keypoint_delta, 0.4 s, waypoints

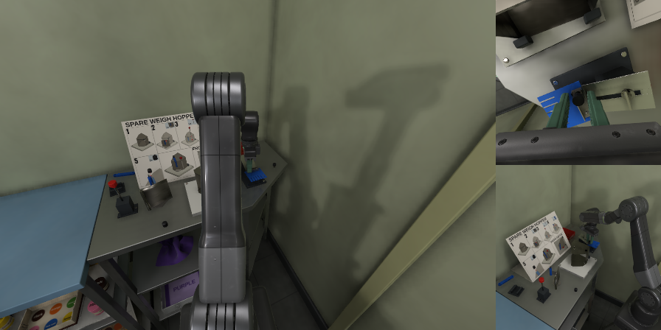R 6 523 698, 0 100 0, -9 0 100, 27. Base. Camera 601, 0 59 81, 100 0 0

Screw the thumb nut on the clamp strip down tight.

R500499500535500522464500478
